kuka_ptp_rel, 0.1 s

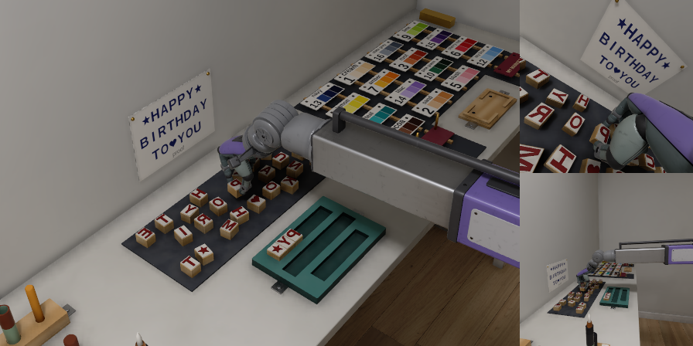R joints -9 87 233 -9 -51 15, 867 120 845, 0 0 -100, 100 -5 0, 9, tips 15 26 122, 16 66 123, 7 33 78, -8 29 71, -16 30 61. Torso joints 584. Base. Camera 38 776 1743, 58 -51 -64, -67 -74 -2

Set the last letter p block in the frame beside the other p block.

PTP_REL {A1 0.02, A2 0.50, A3 -17.8, A4 0.80, A5 -0.39, A6 -1.35}
GRIP(0.0)
SET_middle({middle_x 0.5, middle_y -0.3, middle_z -1.1})
SET_ring({ring_x 0.1, ring_y -0.3, ring_z -1.0})
SET_little({little_x -0.9, little_y 0.1, little_z -1.4})
